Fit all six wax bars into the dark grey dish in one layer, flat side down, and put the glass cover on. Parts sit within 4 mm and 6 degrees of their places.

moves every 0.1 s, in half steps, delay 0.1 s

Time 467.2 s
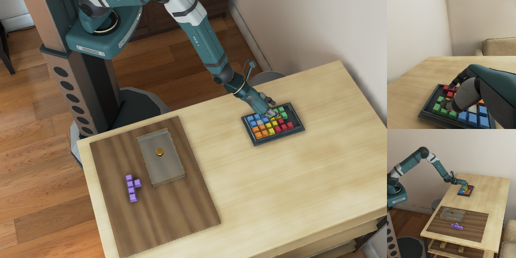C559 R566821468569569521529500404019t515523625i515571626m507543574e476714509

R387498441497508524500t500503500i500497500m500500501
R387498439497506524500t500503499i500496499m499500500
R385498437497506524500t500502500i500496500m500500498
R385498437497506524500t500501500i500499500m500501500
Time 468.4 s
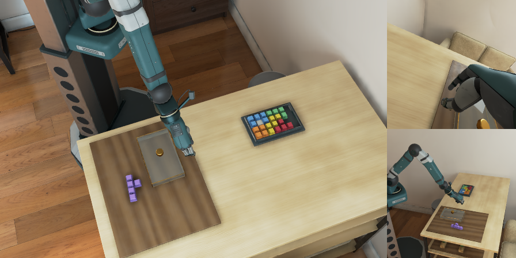C559 R492820429528596508517503401014t515526624i516567625m506543574e443697495

R382498435497494524500
R383500437497492524500
R385502439497492524500
R397510442498492520500
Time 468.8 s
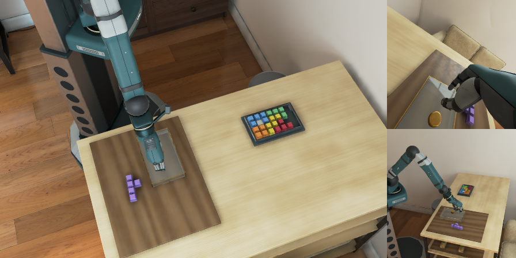C559 R464820414508599506521505402014t515526624i516567625m506543574e431698489

R415520454498492518500
R445532471
R472538489498498504500
R488524494
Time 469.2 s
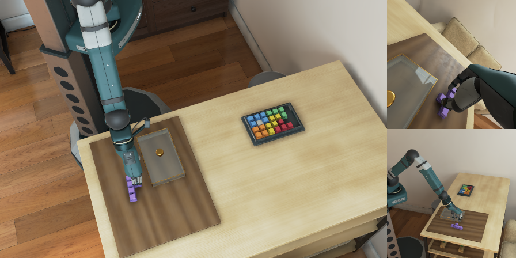C559 R449824406497600506524506403014t515526624i516567625m506543574e427701484

R496508498
hold
hold
R500508500
